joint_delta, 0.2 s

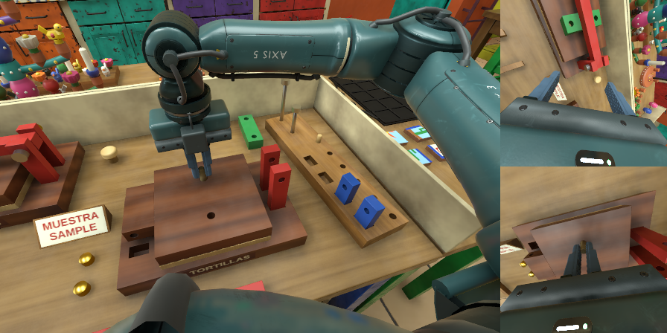R joints 97 19 -88 100 -83 94 81, 413 -20 107, 0 0 -100, 0 -100 0, 11. L joints 135 66 -111 121 -92 84 -67, 454 299 230, 51 9 -86, 77 -50 41, 86. Torso joints 243. Base. Head -16 46. Camera 107 -23 412, 67 -20 -71, -28 -96 0

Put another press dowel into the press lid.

R500500500501500500500514 L501500500500500500500500 B500500500
